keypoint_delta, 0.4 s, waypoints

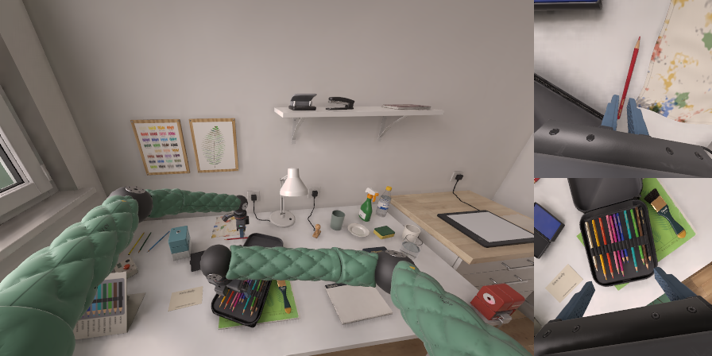R -118 630 420, 9 96 27, 95 0 -30, 104. L -143 755 827, 0 100 0, -13 0 99, 16. Base. Camera 790, 0 44 90, 100 0 0

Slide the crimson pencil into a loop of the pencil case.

R500500500 L502523501499500500499500500 B500500500
